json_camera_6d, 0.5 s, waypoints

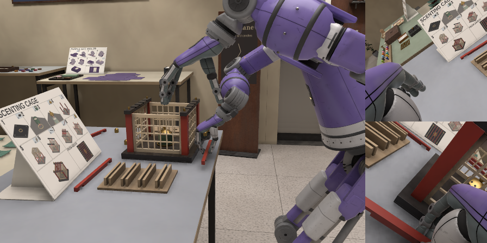R 89 106 1373, 1 97 25, -98 -3 18, 9, tips 15 34 124, 24 57 125, 7 58 126, -10 41 61. L 23 -52 813, 2 97 25, 99 2 -16, 96, tips 15 12 123, 21 -106 124, 4 -106 125, -13 -107 122. Base. Camera 481, -2 -97 -25
{"right": {"position": [0.089, 0.106, 1.373], "rotation": [-0.177, 0.246, -0.953, -0.984, -0.031, 0.175], "gripper": 0.009, "thumb": [0.015, 0.034, 0.124], "index": [0.024, 0.057, 0.125], "middle": [0.007, 0.058, 0.126], "ring": [-0.010, 0.041, 0.061]}, "left": {"position": [0.023, -0.052, 0.813], "rotation": [0.162, -0.252, 0.954, 0.987, 0.020, -0.162], "gripper": 0.096, "thumb": [0.015, 0.012, 0.123], "index": [0.021, -0.106, 0.124], "middle": [0.004, -0.106, 0.125], "ring": [-0.013, -0.107, 0.122]}, "base": [0.000, 0.000, 0.000]}

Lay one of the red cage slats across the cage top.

{"right": {"position": [0.077, -0.084, 1.327], "rotation": [-0.105, 0.245, -0.964, -0.994, -0.011, 0.105], "gripper": 0.000, "thumb": [0.016, 0.040, 0.123], "index": [0.024, 0.054, 0.125], "middle": [0.006, 0.055, 0.124], "ring": [-0.010, 0.041, 0.061]}, "left": {"position": [0.023, -0.051, 0.813], "rotation": [0.162, -0.252, 0.954, 0.986, 0.020, -0.163], "gripper": 0.096, "thumb": [0.015, 0.012, 0.123], "index": [0.021, -0.106, 0.124], "middle": [0.004, -0.106, 0.125], "ring": [-0.013, -0.107, 0.122]}, "base": [0.000, 0.000, 0.000]}
